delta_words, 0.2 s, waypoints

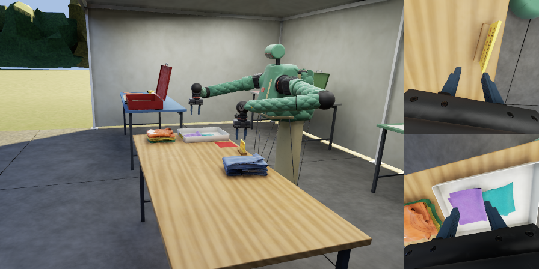R -46 453 2425, -3 100 -1, 95 3 30, 51. L 276 520 1920, -1 100 0, 99 1 10, 42. Base. Camera 644, 1 25 97, 100 -3 0

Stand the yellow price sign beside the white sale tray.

R tipaway 0 L right 12 down 2 away 25 tipaway 0 B500500500
